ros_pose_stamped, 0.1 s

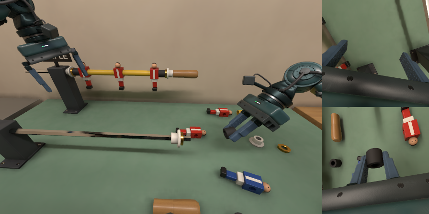R 397 -186 106, -15 61 -78, 99 4 -16, 30. L 500 350 219, 5 -21 -98, -80 58 -17, 110. Base. Head 4 33. Camera 118 6 373, 83 5 -55, 7 -100 0
right_pose: {position: {x: 0.3968, y: -0.1862, z: 0.1056}, orientation: {x: -0.672, y: -0.661, z: -0.170, w: 0.288}}
right_gripper: {position: 0.0300}
left_pose: {position: {x: 0.5001, y: 0.3502, z: 0.2192}, orientation: {x: 0.447, y: -0.888, z: 0.108, w: 0.026}}
left_gripper: {position: 0.1100}
base: {forward: 0.0000, left: 0.0000, turn_left: 0.000}
head: {pan: 0.065, tilt: 0.580}

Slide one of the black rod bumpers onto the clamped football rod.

right_pose: {position: {x: 0.3720, y: -0.1442, z: 0.1142}, orientation: {x: -0.668, y: -0.619, z: -0.212, w: 0.355}}
right_gripper: {position: 0.0195}
head: {pan: 0.065, tilt: 0.578}
